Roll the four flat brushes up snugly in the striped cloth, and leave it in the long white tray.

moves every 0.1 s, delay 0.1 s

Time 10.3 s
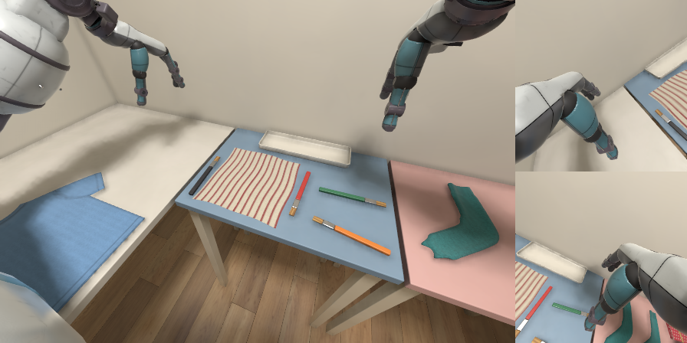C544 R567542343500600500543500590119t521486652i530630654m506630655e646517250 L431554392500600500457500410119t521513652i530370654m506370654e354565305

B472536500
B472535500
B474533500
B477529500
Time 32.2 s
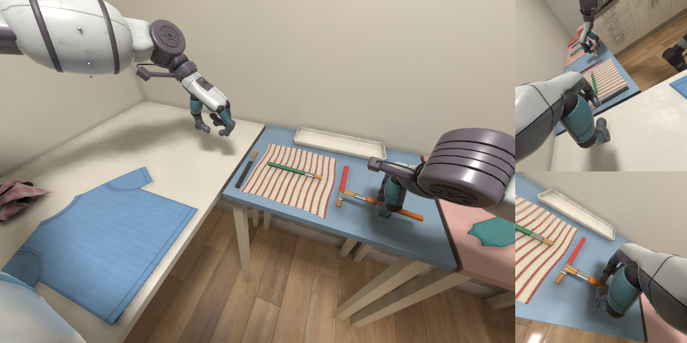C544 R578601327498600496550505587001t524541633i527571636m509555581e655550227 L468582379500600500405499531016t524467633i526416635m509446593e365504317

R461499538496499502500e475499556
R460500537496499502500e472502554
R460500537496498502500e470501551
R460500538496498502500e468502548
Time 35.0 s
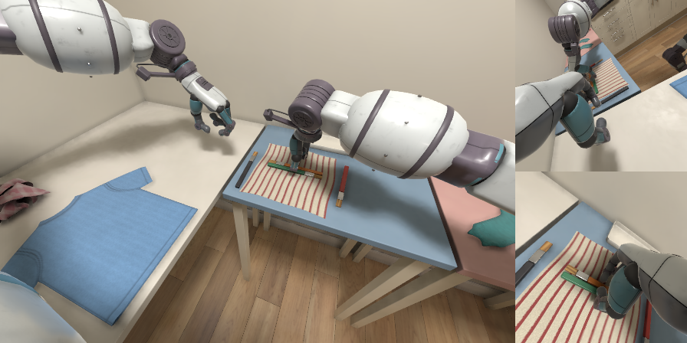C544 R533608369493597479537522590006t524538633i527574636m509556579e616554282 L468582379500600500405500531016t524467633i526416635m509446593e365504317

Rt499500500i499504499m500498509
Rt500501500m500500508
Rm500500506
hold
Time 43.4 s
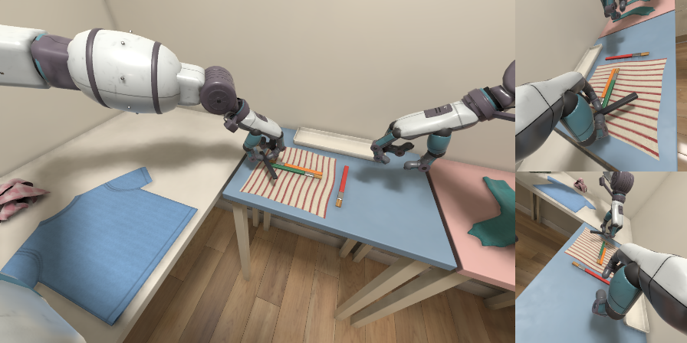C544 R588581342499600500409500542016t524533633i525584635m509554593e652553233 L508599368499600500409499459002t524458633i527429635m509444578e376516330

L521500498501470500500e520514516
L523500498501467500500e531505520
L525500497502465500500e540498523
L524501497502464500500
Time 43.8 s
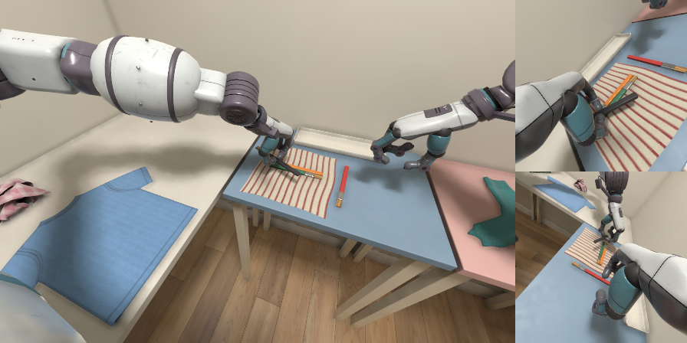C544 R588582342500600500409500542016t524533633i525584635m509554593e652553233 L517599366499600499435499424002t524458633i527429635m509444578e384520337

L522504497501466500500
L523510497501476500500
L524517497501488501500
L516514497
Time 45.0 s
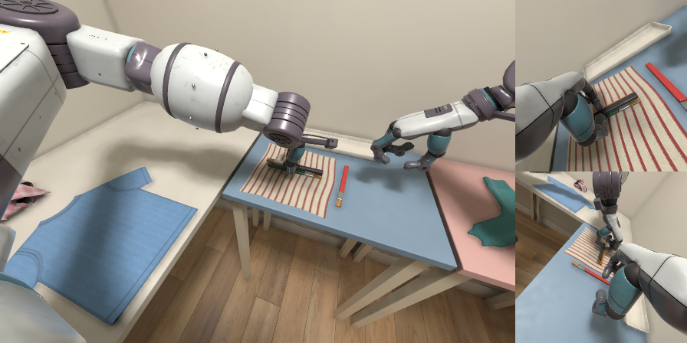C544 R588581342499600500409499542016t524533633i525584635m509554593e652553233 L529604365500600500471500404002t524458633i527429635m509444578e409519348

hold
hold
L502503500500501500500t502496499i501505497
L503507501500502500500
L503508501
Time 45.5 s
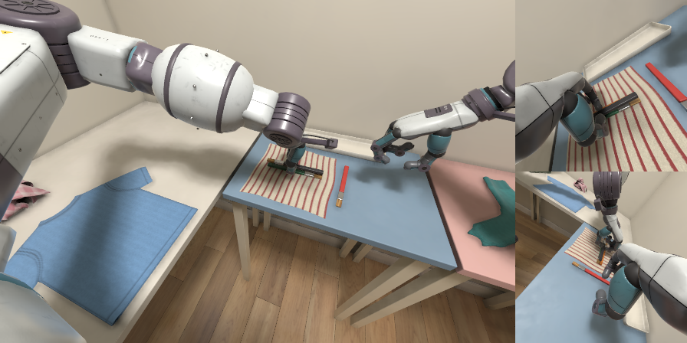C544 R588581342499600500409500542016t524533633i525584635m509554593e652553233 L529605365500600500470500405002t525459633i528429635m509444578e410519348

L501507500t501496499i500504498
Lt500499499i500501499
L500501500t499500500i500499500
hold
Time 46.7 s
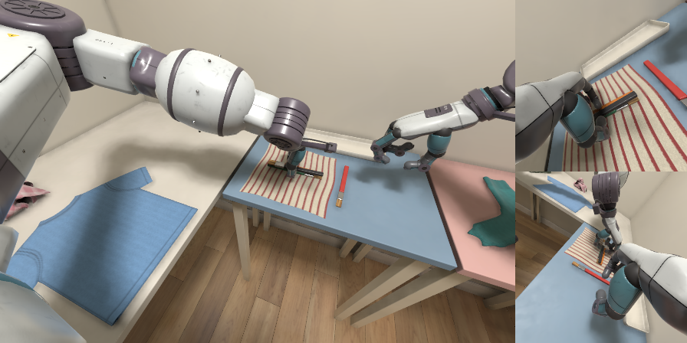C544 R588581342499600500409500542016t524533633i525584635m509554593e652553233 L530607366500600500470500405010t525464634i527422635m509445583e410520349

Lm500500507
Lt500499500m500500507
Lm500501505
hold
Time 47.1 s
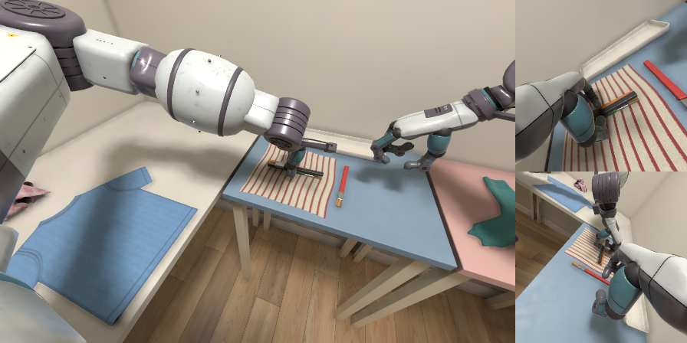C544 R588581342499600500409500542016t524533633i525584635m509554593e652553233 L530607366500600500470500405009t524463634i526421635m509445591e410520349

L500499500
R497503501 L500497500t500502500i500498500
R481515508 L499487501t500505500i500495500e495499499
R464528515 L496478504500502500500e490492495
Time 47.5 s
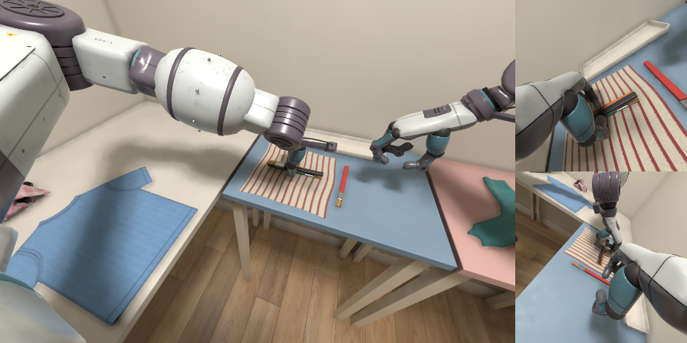C544 R587582343499600500409499542016t524533633i525584635m509554593e652553234 L530606366500600500470500405009t524463634i526420635m509446593e410519349

R456536518500500499500e486515526 L489474512500508500500i499497500e476490490
R458536517e486513523 L482476520500515500500e463494485
R467530513e488511516 L475479527500523500500e453496481
R476534507e491517511 L470489529499529500500e453498478
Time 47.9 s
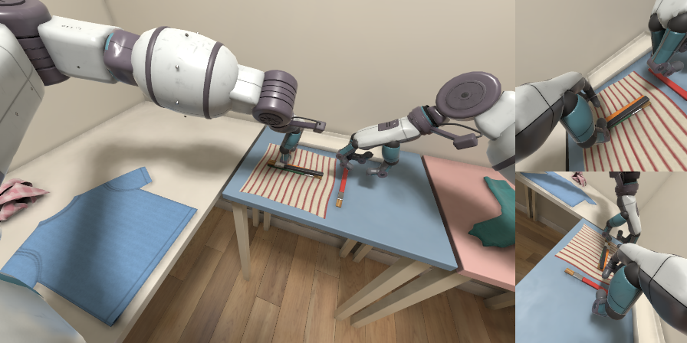C544 R571596349500600500409500542016t524533633i525584635m509554593e647558243 L525596371499600501456500410015t524467634i525417635m509446593e402516345

R489521505 L471490531499530499500
R496510502 L473491529499528499500
L474492528499526499500
L475492527500525499500
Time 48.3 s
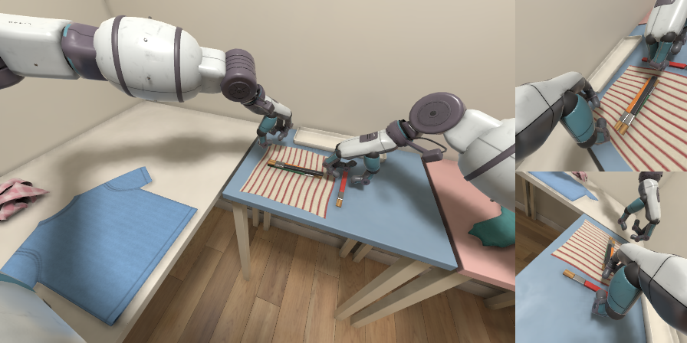C544 R566603351500600500409500542016t524533633i525584635m509554593e644562246 L513592383499600500424499436015t524467634i525417635m509446593e385516336

L476492526500524499500
L476493526499524500500
L476493527499525500500
L476492527499526500500
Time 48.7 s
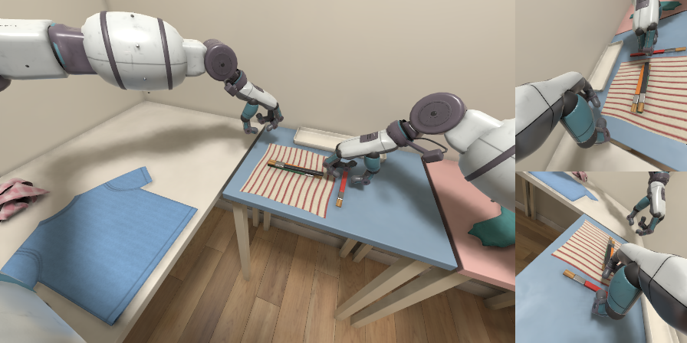C544 R566603351500600500409500542016t524533633i525584635m509554593e644562246 L503588393499600501406499466015t524467634i525417635m509446593e379518333

L473492529499527500500
L471491532499530500500
L468490534499533500500
L468489536500535501500
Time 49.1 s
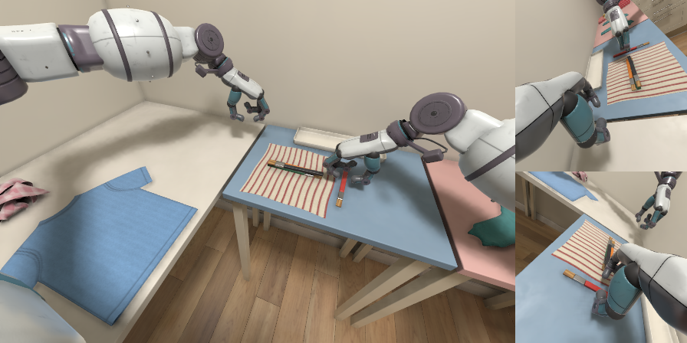C544 R566603351500600500409500542016t524533633i525584635m509554593e644562246 L492584406500600501400500506015t524467634i525417635m509446593e382522335

L473491530500529501500
L486496516499516501500
hold
L500500499
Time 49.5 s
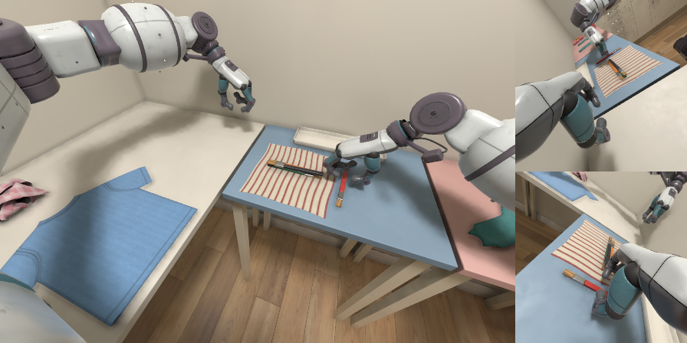C544 R566603351500600500409500542016t524533633i525584635m509554593e644562246 L483581415501600500407501538015t524467634i525417635m509446593e391524341

hold
hold
hold
R500500501
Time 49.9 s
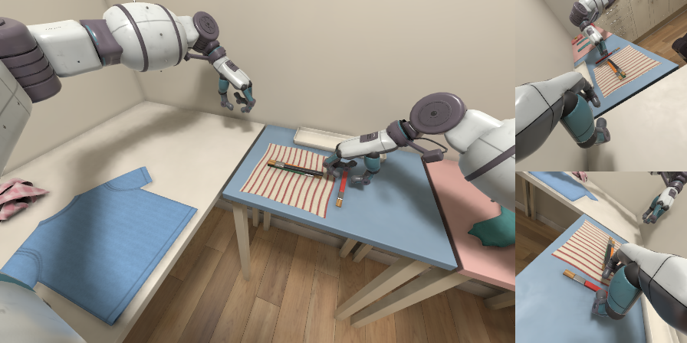C544 R566603351500600500409500542016t524533633i525584635m509554593e644562246 L483581415500600500407500538015t524467634i525417635m509446593e392524342

hold
hold
hold
R501510499
R503517498
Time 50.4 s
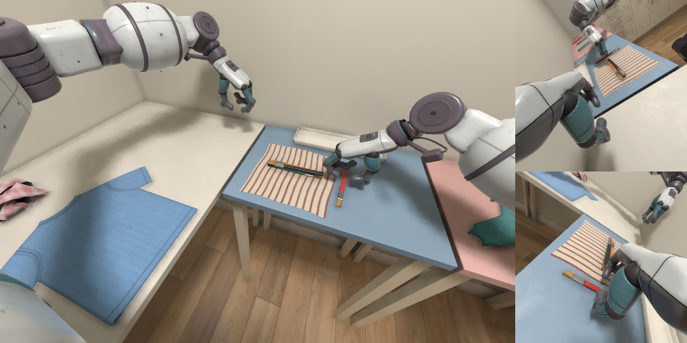C544 R566603351500600500409500542016t524533633i525584635m509554593e644562246 L483581415500600500407500538015t524467634i525417635m509446593e392524342

R504516498
R503508499
R501506500
R500507500
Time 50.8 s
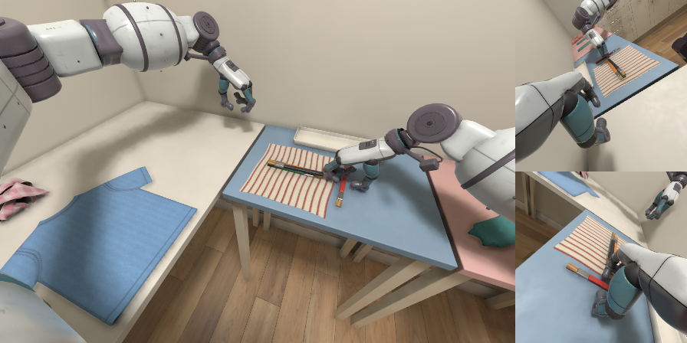C544 R567609351500600500409500542016t524533633i525584635m509554593e644565245 L483581415500600500407500538015t524467634i525417635m509446593e392523342

R500506500
hold
Ri500500501
hold
Rt500502500i500499501
R501501500t500505500i500496501
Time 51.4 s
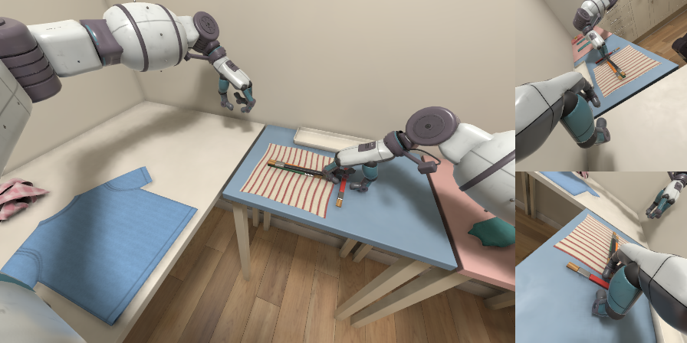C544 R567610351500600500409500542016t524533633i526584635m509554593e644566244 L483581415500600500407500538015t524467634i525417635m509446593e392524342

R501500500
Ri501495500
Ri501495500
Rt500501500i501495500
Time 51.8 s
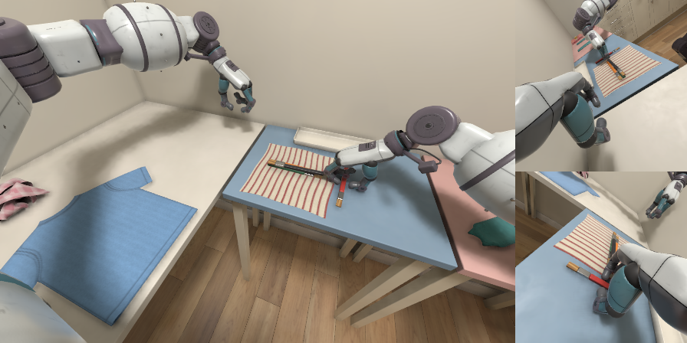C544 R568610351500600500409500542009t524537633i526579635m509554593e644566244 L483581415500600500407500538015t524467634i525417635m509446593e392524342

Rt500501500i500496500
R500500500t500502500i500496500
Rt500503500i500496500
Rt500504500i501496500
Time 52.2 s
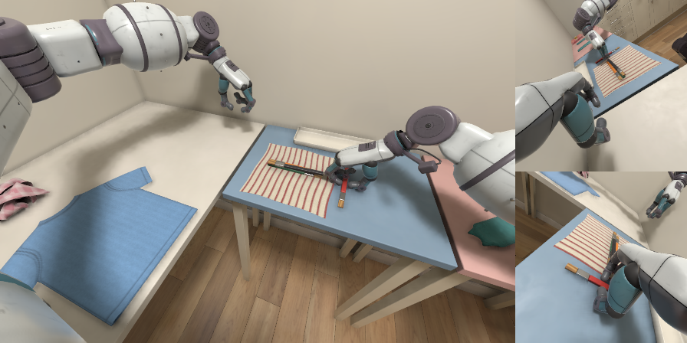C544 R568610351500600500409500542005t524539633i527574635m509554593e644566244 L483581415500600500407500538015t524467634i525417635m509446593e392524342

Rt500504500i501496500
Rt500500499i500499499
Rt500502498i500498498m500500498
R500500500t501504497i501496497m500499496
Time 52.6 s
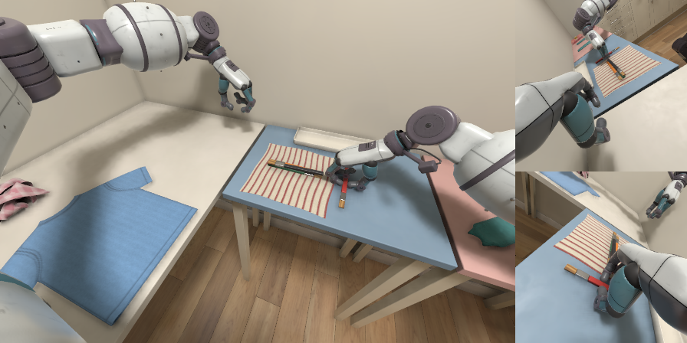C544 R568610351500600500409500542002t524540633i527572635m509554593e644566244 L483581415500600500407500538015t524467634i525417635m509446593e392524342

R500497500t501505498i501496498
R500494500t501505499i501495499m500500496
R500490500m500500496
R498486500m500500496
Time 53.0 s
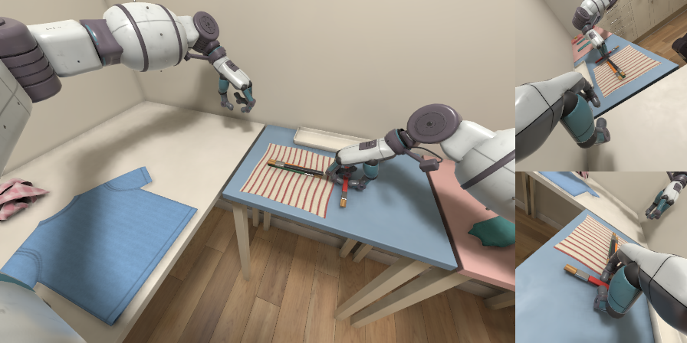C544 R568608351500600500409500542001t524541633i527571635m509554588e644566244 L483581415500600500407500538015t524467634i525417635m509446593e392523342

R494479503t500506498i500495498m500500496e499488507
R489475506499502500500m500500496e498485511
R485480508497513499500e498484511
R482490509495526498500m500500497
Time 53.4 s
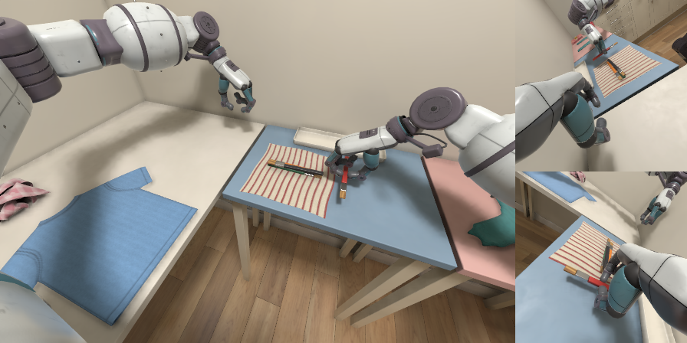C544 R565600352500600499411500545000t524542633i527571635m509554583e644561247 L483581415500600500407500538015t524467634i525417635m509446593e392523342

R480496511495533497500
R478499512495534497500t501505498i501494497m500501498
R477500513495534497500
R476501513494534497500e486487525
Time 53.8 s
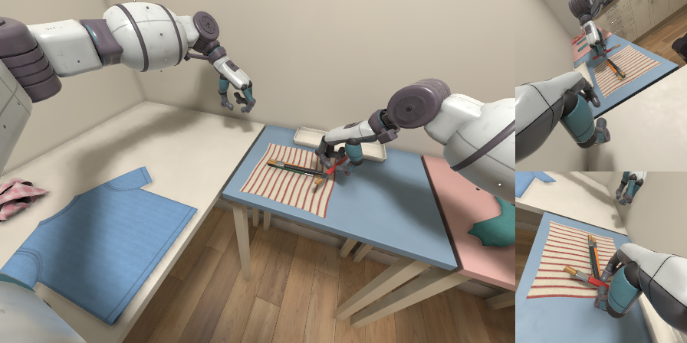C544 R556598356502600490440509579001t524542633i527571635m509554580e642556252 L483581415500600500407500538015t524467634i525417635m509446593e392524342

R477500514495534497500m500501499
R477500514495534497500
R477500513495534497500
R477500513495534496500e472490535
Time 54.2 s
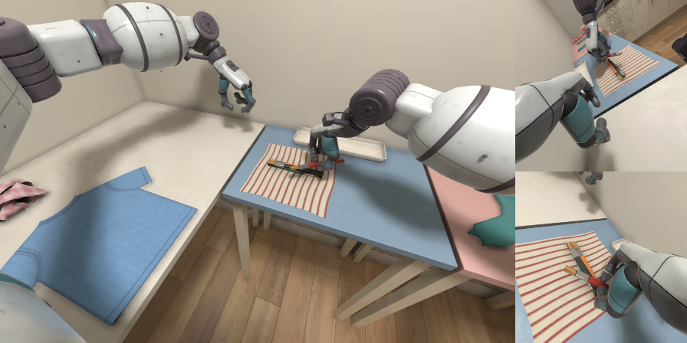C544 R547598361498598482484518597001t524542633i527571635m509555579e635552263 L483581415500600500407500538015t524467634i525417635m509446593e392523342

R479501512494534496500e469490535
R480503511494533496500e468492533
R478507512496524497500e469498529
R477512512498514498500e473503524
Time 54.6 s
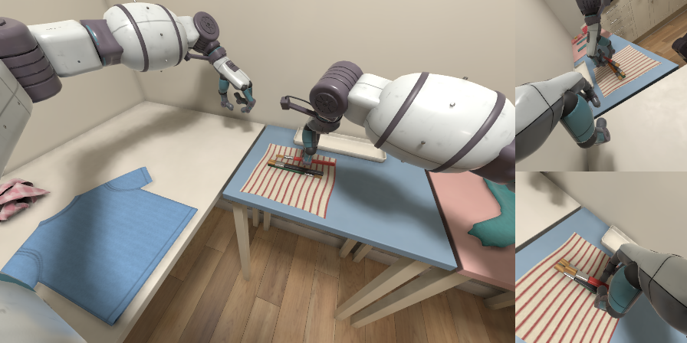C544 R538599366492597476530525592001t524542633i527571635m509555579e623549277 L483582415500600500407500538015t524467634i525417635m509446593e392524342

R485510508499506498500
hold
hold
hold
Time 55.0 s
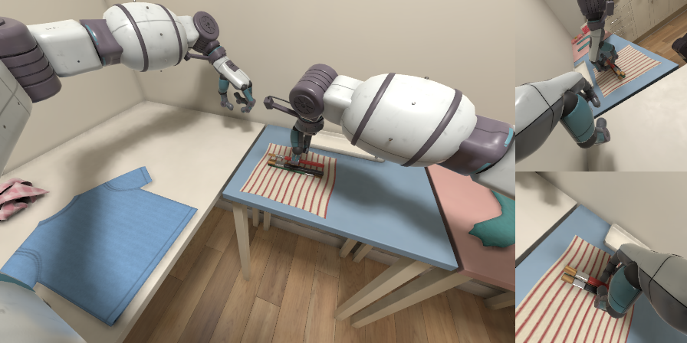C544 R533602369492597475538526589001t524542633i527571635m509555579e615549283 L483581415500600500407500538015t524467634i525417635m509446593e392523341

R500500500
hold
R499501501
hold
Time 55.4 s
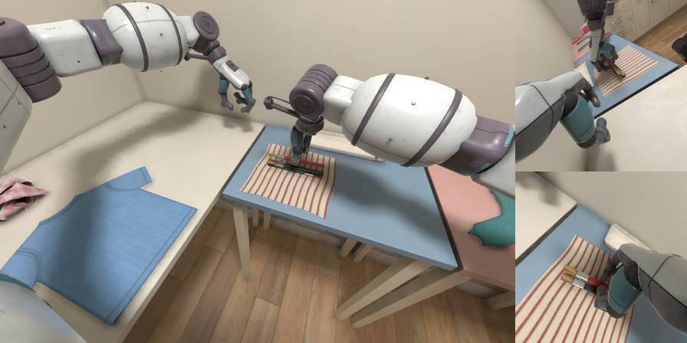C544 R533602369492597475538526589001t524542633i527571635m509555579e615549283 L483581415500600500407500538015t524467634i525417635m509446593e392523342

hold
hold
R500504500
R501508499500501500500
R501509499
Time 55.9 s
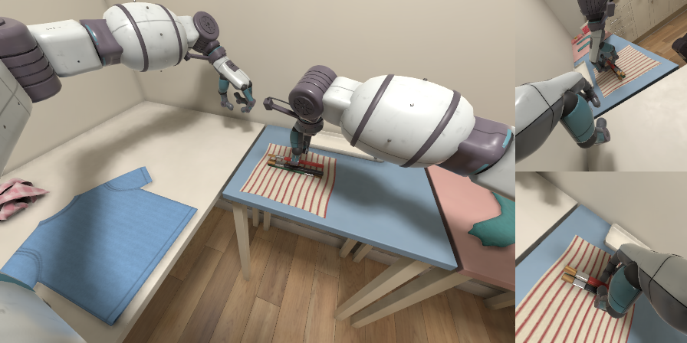C544 R533603369492597475538526589001t524542633i527571635m509555579e615549283 L483581415500600500407500538015t524467634i525417635m509446593e392523342

R501507500t502504499i501496498
Rt500501499i500498499
Rt500499500i500501500
hold
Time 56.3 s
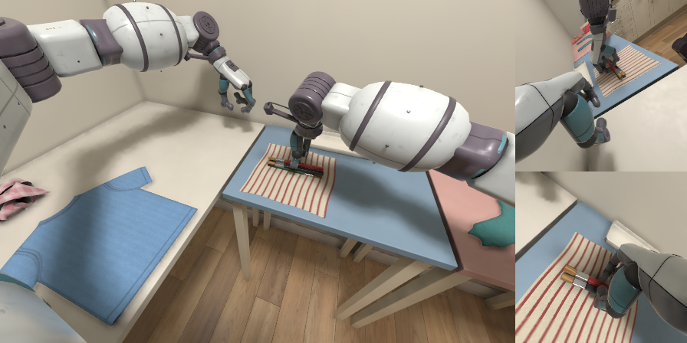C544 R533605369492597475538526589002t524541633i527571636m509555579e615551283 L483581415500600500407500538015t524467634i525417635m509446593e392523342

Rt500499500i500501500
Ri500501500
Rt500497500i500503500
Rt500495500i499507499m500499504
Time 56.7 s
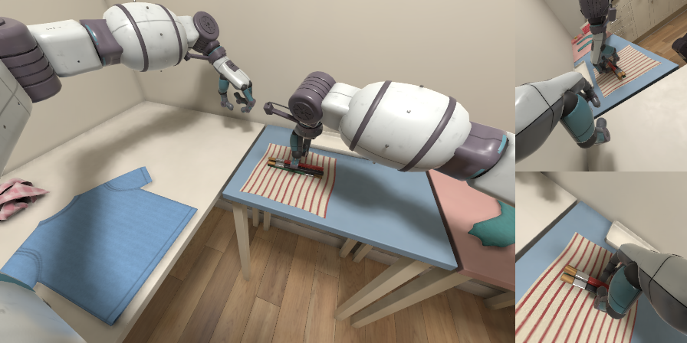C544 R533605369492597475538526589004t524540633i527573636m509555579e615551283 L483581415500600500407500538015t524467634i525417635m509446593e392523342

Rt500496500m500499508
Rt500499500i499503500m500498509
Rt501502500m500500508
Rm500500506
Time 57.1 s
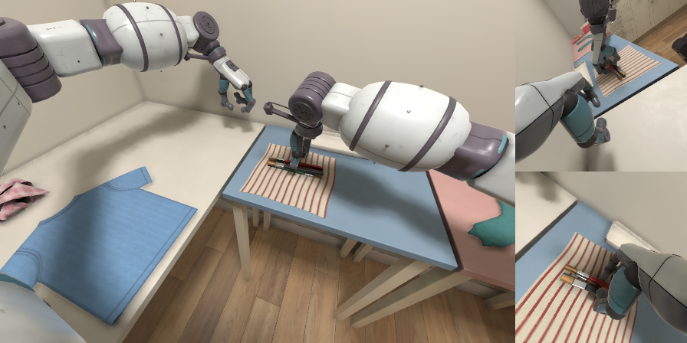C544 R533605369492597475538526589010t524536633i526579635m509554587e615551283 L483581415500600500407500538015t524467634i525417635m509446593e392524342

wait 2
Rm500501501
hold
R500500499
hold
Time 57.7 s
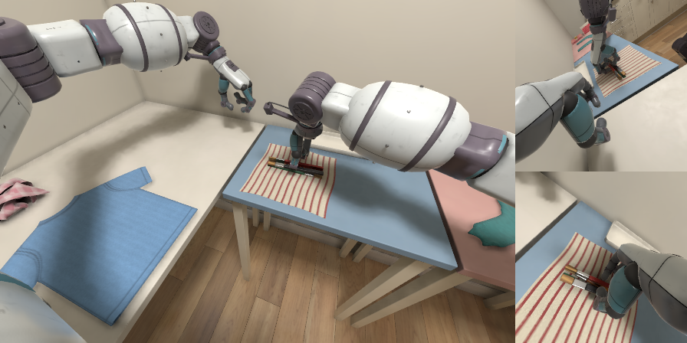C544 R533605369492597475538526589008t524538633i526579636m509555592e615551283 L483581415500600500407500538015t524467634i525417635m509446593e392524342

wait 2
R501499501
R501496502t500498500i500502499 L503502499
R503488502t500495500i500505499 L519510492
R505481502501498501500 L538519484e511508506
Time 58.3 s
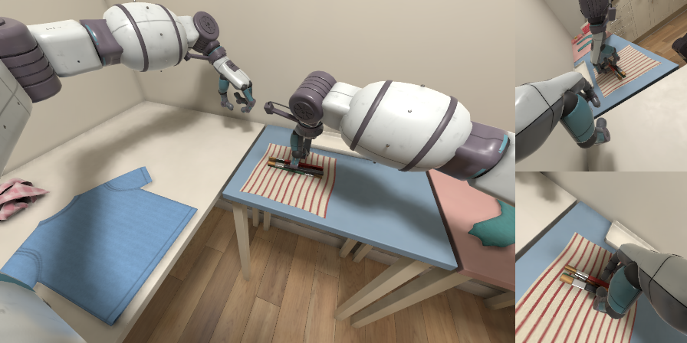C544 R533605369492597475538526589009t524538633i526579635m509555592e615551283 L483581415500600500407500538015t524467634i525417635m509446593e392524342

R512481504502489501500e512490491 L548524480
R518488506503479502500e519493484 L549525479
R522492508505469503500 L546524481
R523498507506464504500 L539528483
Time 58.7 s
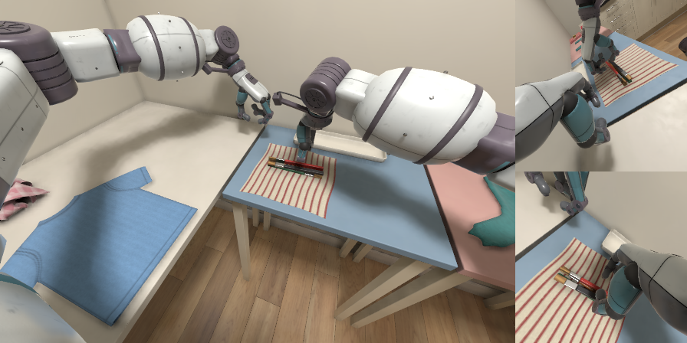C544 R538598370494597477524524594015t524533633i526583635m509555592e619547280 L500590408500600500407500538016t524467634i525417635m509446593e398526345

R523500508507462504500 L530529488
R523501508507461504500e519511478 L520528492
R524501508507461504500e514510483 L509519496
R524499508507462504500 L503507499
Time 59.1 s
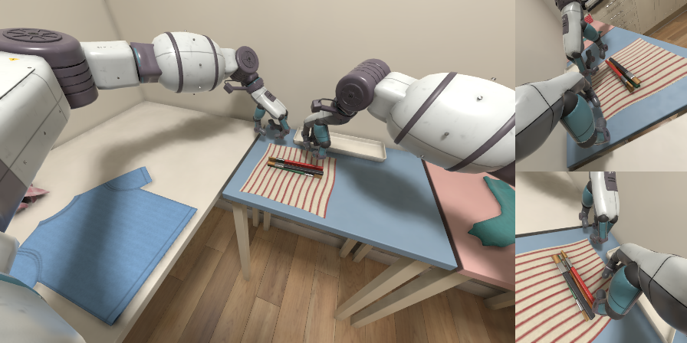C544 R547597374501599484472516595015t524533633i526584635m509555592e628551271 L513602402499600500407499538016t524467634i525417635m509446593e405529348

R524501507506462504500
R524501507506461505500
R522503507506461505500
R520505507506464504500
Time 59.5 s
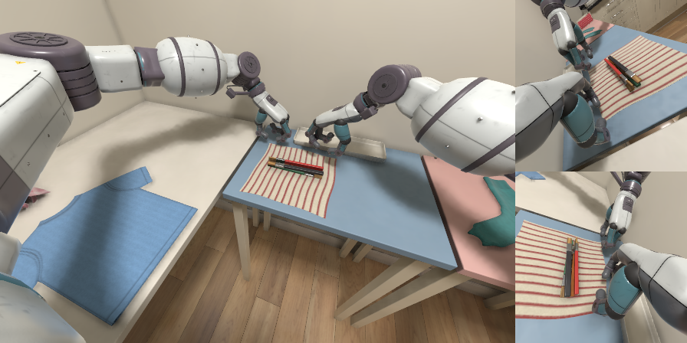C544 R557597377502600494426506567015t524533633i526584635m509555592e630557268 L514603402500600500407500538016t524467634i525417635m509446593e406530348

R520513508504477502500e491509507
R520519508e496506502
R514516504
hold
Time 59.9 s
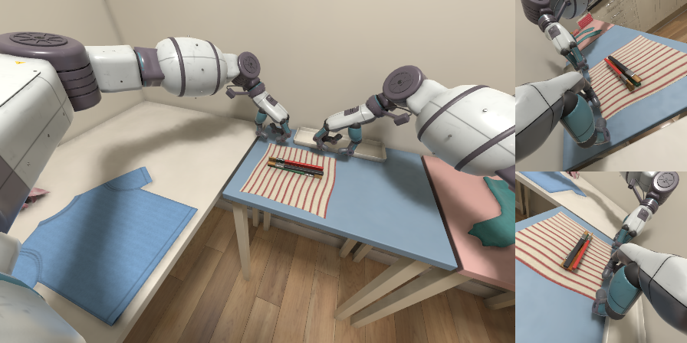C544 R565602381500600501407499538015t524533633i526584635m509555592e627562270 L514604402500600500407500538016t524467634i525417635m509446593e406530348

hold
hold
hold
hold
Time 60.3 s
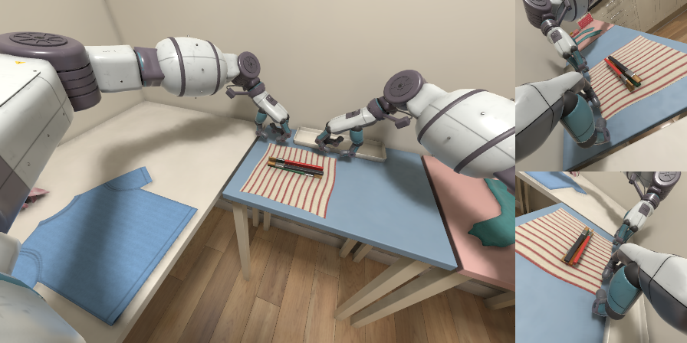C544 R567603381500600500407500538015t524533633i526584635m509555592e627562270 L514603402500600500407500538016t524467634i525417635m509446593e406530348

R500509501 L500509500
R500518501 L500518500
R500520500 L499520500
R500515500 L500515500
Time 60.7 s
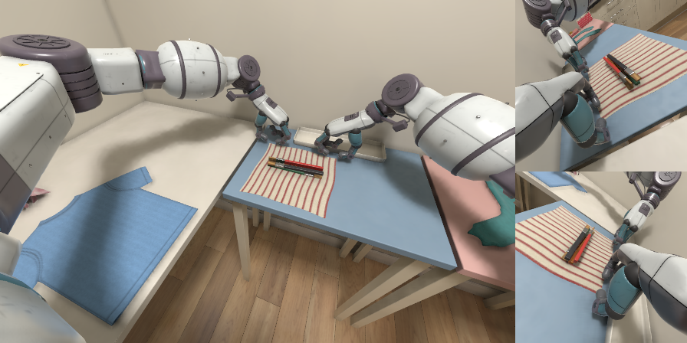C544 R567607381500600500407500538015t524533633i526584635m509555592e626564270 L514607402500600500407500538016t524467634i525417635m509446593e406532348

L500507500
hold
Ri499501501
R500502501 Li500498502
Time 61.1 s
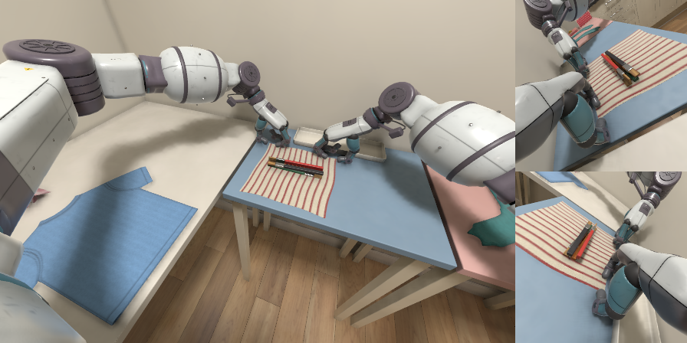C544 R567610381500600500407500538015t524533633i526583634m509555592e626566270 L515610402500600500407500538015t524467633i526417634m509446593e406533349

Rt500501500i500500501 Lt500498500i500500501
R499502501t499505500i500496501 L501505499t500495500i500504501
R497502502 L502504499
R496502503t500504500i500496501 L503504498i500504501
R496502502i500496501 L503504499t500498500i500504501
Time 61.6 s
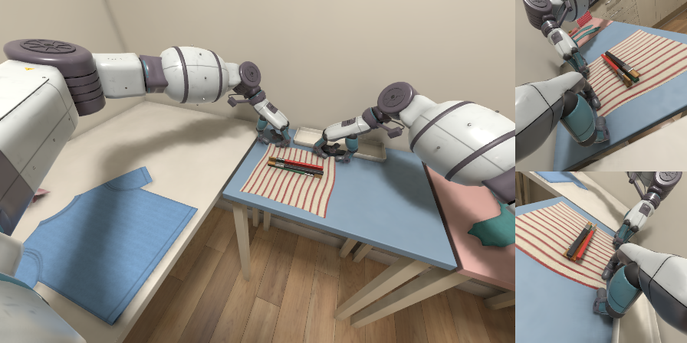C544 R566610382500600500407500538009t524537633i526579634m509555592e626566270 L515610402500600500407500538009t524463633i526421634m509446593e406533349

R496502502i500496501 L504504498i500503501
R496502502t500501500i500496501 L504503498t500498500i500503501
R496502502t500502500i500496501 L504503498t500498500i500503501
R496501502t500503500i500497501 L503503499t500496500i500503501
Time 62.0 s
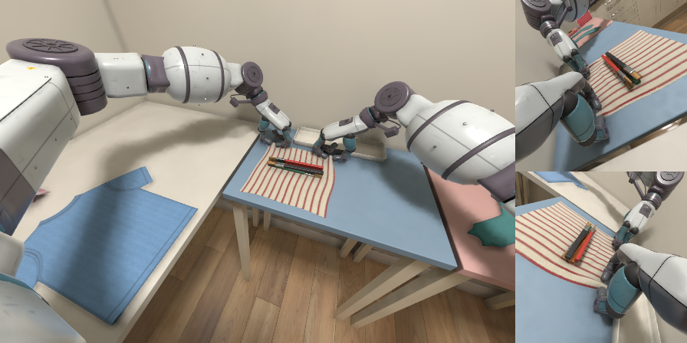C544 R564610382500600500407500538005t524539633i527573634m509555592e625566271 L517610401500600500407500538004t524461633i527427634m509446593e407533349

Rt500504500i500497501 L502503499t500496500i500503501
Rt500504500i500496501 L501502499t500496500i500503501
R500497500t500504500i500496501 L500498499t500496500i500503501
R500494499t500504500i500496501 L499495499t500496500i500503501
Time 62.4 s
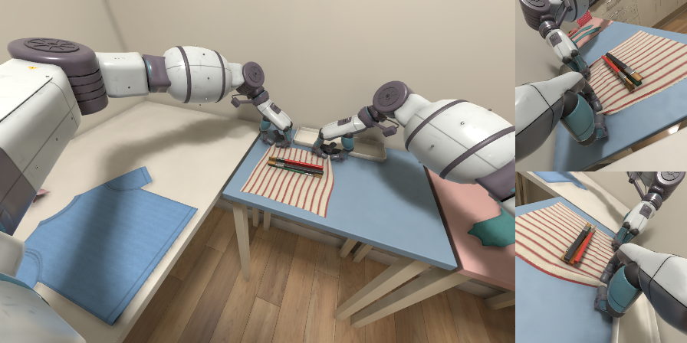C544 R563610383500600500408500538000t524543633i527568635m509555592e624566271 L518610401500600500407500538000t524458633i527431634m509446593e408532349

R500491498t500505500i501495500e503492499 L498491499t500495500i500504501
R500490498t500504500i501495499 L498490499t500498499i500501500e497498499
R500493499t500505500 L499493499t502491496i502508496m500500498e497501499
R500498499t500504498i500496497 Lt502484492i503515491m500500496
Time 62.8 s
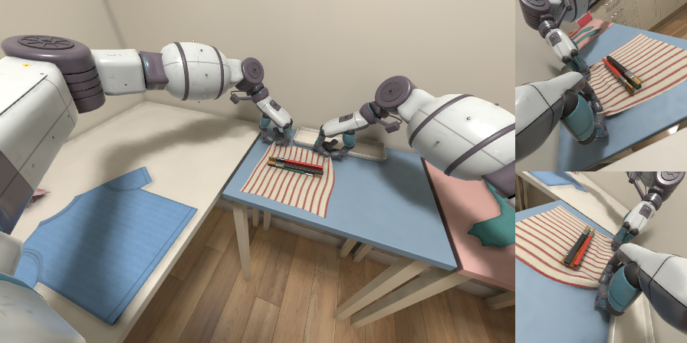C544 R563606382500600500407500538000t524546634i528565637m509555592e625564271 L517607400500600500407500538000t523457634i527431637m509446593e407531349

Rt501510494i502490493m500500497 L500500501t503480489i504519488
Rt503517490i504484489m500499496 Lm500500496
R500500500t503518490i504482488 Lt503484491m500500496
Rm500500496 Lm500500496
